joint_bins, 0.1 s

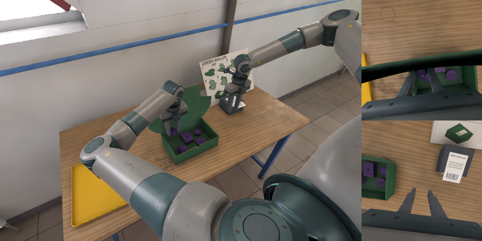R joints 105 39 -124 105 -85 64 -118, 592 -244 145, 0 0 -100, -1 -100 0, 40. L joints 70 27 -76 98 66 -94 67, 633 105 121, 11 0 -99, -1 -100 0, 39. Torso joints 768. Base. Camera 91 336 762, 64 -33 -70, -48 -88 -3

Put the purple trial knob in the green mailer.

128 128 128 128 128 128 128 80 128 128 128 128 128 128 128 59 128 128 128 128
